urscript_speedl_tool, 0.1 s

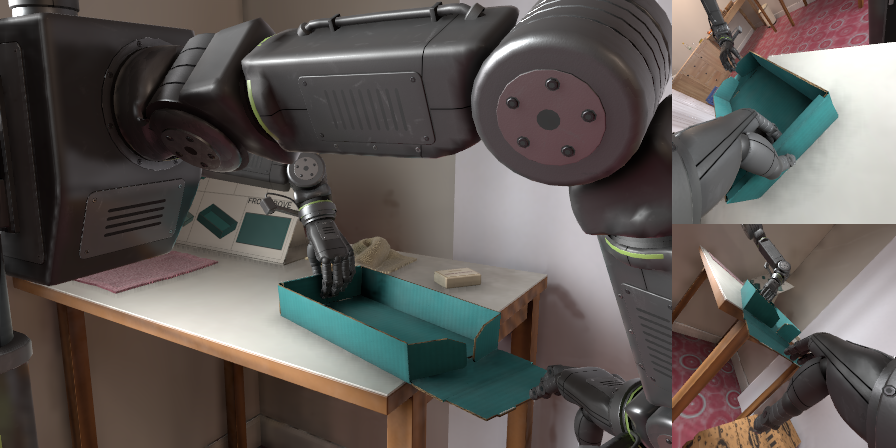R 230 346 576, -10 86 50, -17 -51 85, 81, tips 13 -11 103, 18 89 104, 3 90 105, -10 90 102, -24 88 86. L -27 314 975, -7 99 12, -48 -13 87, 3, tips 13 -33 103, 16 -50 104, 4 -49 104, -10 -48 100, -23 -50 91. Base. Camera 1082, 0 20 98, 100 1 0

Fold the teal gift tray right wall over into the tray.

speedl(in_tool([0.002, -0.038, 0.061, -0.06, 0.03, 0.01]), a=5) # right
rq_move(0) # right
set_thumb([0.000, 0.000, 0.000]) # right
set_index([0.000, 0.000, 0.000]) # right
set_middle([0.000, 0.000, 0.000]) # right
set_ring([0.000, 0.000, 0.000]) # right
set_little([0.000, 0.000, 0.000]) # right
speedl(in_tool([0.000, 0.000, 0.000, 0.00, 0.00, 0.00]), a=5) # left
rq_move(255) # left
set_thumb([0.000, 0.000, 0.000]) # left
set_index([0.000, 0.000, 0.000]) # left
set_middle([0.000, 0.000, 0.000]) # left
set_ring([0.000, 0.000, 0.000]) # left
set_little([0.000, 0.000, 0.000]) # left
set_base([0.000, 0.000, 0.00])
